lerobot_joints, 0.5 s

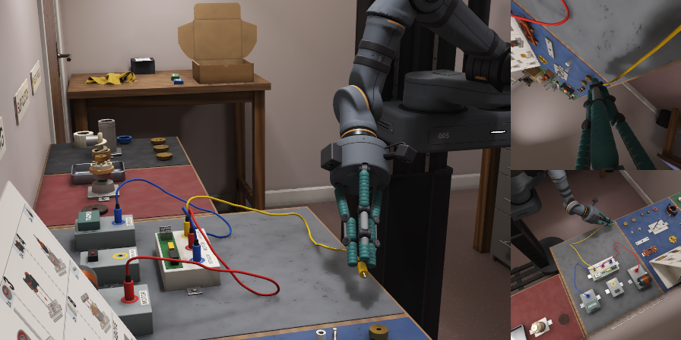R joints -23 98 49 110 91 47 -79, 511 -352 70, 72 -24 -66, -65 12 -75, 16. Torso joints 780. Base. Camera 1368 -727 487, -93 22 -29, 23 97 -1
{"j1.pos": -23.4, "j2.pos": 98.0, "j3.pos": 48.9, "j4.pos": 109.7, "j5.pos": 91.2, "j6.pos": 46.8, "j7.pos": -79.2, "grip.pos": 13, "t1.pos": 779.9, "forward.pos": 0.0, "left.pos": 0.0, "turn_left.pos": 0.0}

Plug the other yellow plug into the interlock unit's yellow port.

{"j1.pos": 1.5, "j2.pos": 70.8, "j3.pos": 33.2, "j4.pos": 107.0, "j5.pos": 52.3, "j6.pos": 35.9, "j7.pos": -45.8, "grip.pos": 0, "t1.pos": 779.8, "forward.pos": 0.0, "left.pos": 0.0, "turn_left.pos": 0.0}
